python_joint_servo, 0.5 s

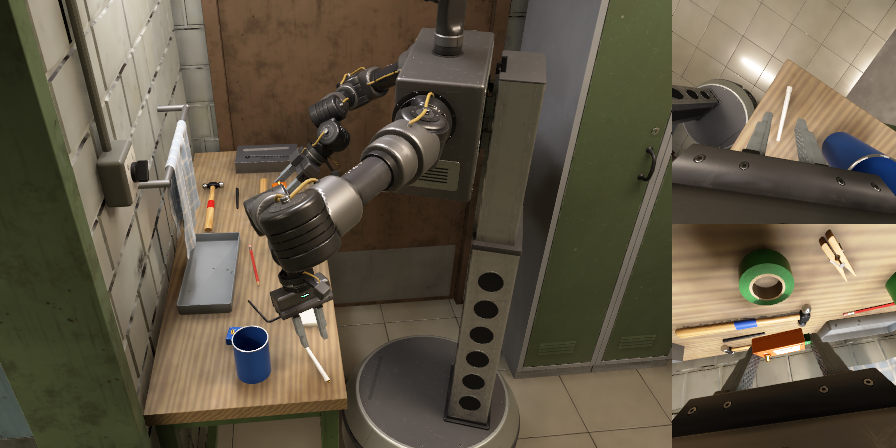R joints 54 30 -80 125 -53 -67 117, 481 -59 85, 64 36 -68, -49 87 0, 69. L joints 101 75 -129 136 -83 -9 101, 226 478 83, -27 15 -95, 75 66 -10, 32. Torso joints 757. Base. Camera -58 1333 971, 22 -80 -56, -97 -26 -1
right.servo_j([0.950, 0.516, -1.397, 2.184, -0.929, -1.171, 2.050])
right.gripper.move(0.069)
left.servo_j([1.766, 1.309, -2.256, 2.381, -1.456, -0.165, 1.764])
left.gripper.move(0.032)
torso.move(0.757)
base.move(0.000, 0.000, 0.000)

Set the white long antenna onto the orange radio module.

right.gripper.move(0.059)
left.servo_j([1.750, 1.295, -2.267, 2.375, -1.456, -0.181, 1.779])
base.move(0.000, 0.000, -0.001)
